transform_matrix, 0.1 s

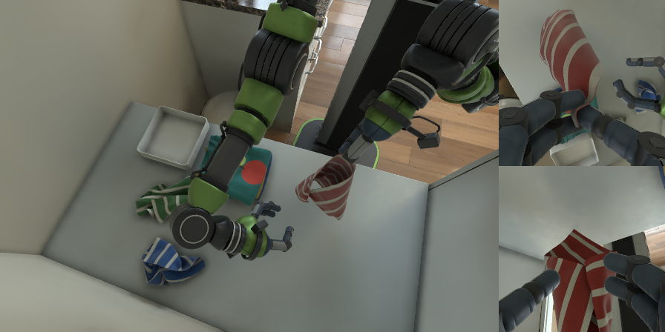R 590 -118 197, -61 36 -71, -47 -88 -5, 38, tips 0 -28 145, 12 27 147, -12 27 147. L 449 -47 362, 24 -17 -96, 94 -21 27, 0, tips 0 2 140, 12 -6 144, -12 -4 144. Base. Camera 709 -109 831, -32 -20 -93, -43 90 -5
right matrix: 0.642 -0.468 -0.607 0.590 -0.300 -0.882 0.363 -0.118 -0.706 -0.051 -0.706 0.197; gripper: 0.038; thumb: 0.000 -0.028 0.145; index: 0.012 0.027 0.147; middle: -0.012 0.027 0.147
left matrix: 0.252 0.937 0.241 0.449 0.962 -0.215 -0.170 -0.047 -0.108 0.274 -0.956 0.362; gripper: 0.000; thumb: 0.000 0.002 0.140; index: 0.012 -0.006 0.144; middle: -0.012 -0.004 0.144
base: 0.000 0.000 0.000

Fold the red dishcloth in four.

right thumb: 0.000 -0.028 0.146
left thumb: 0.000 -0.015 0.129; index: 0.012 0.010 0.136; middle: -0.012 0.013 0.136
